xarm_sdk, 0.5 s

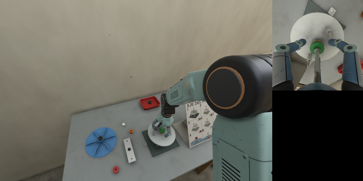R 421 -10 115, 1 0 -100, 97 23 1, 69, tips 0 -44 146, 36 21 146, -36 21 146. Base. Camera 58 200 721, 79 -9 -61, -12 -99 0
arm.set_servo_cartesian([420.5, -9.7, 114.7, 179.6, 0.2, 103.4])
arm.set_gripper_position(414)
arm.move_thumb(0.0, -44.1, 146.4)
arm.move_index(36.1, 21.1, 146.4)
arm.move_middle(-36.2, 20.9, 146.4)
base.move(0.0, 0.0, 0.0)

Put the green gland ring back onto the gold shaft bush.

arm.set_servo_cartesian([420.5, -9.7, 124.3, 179.6, 0.2, 103.4])
arm.set_gripper_position(446)
arm.move_thumb(0.0, -45.7, 146.3)
arm.move_index(38.8, 22.7, 146.2)
arm.move_middle(-39.4, 22.7, 146.2)
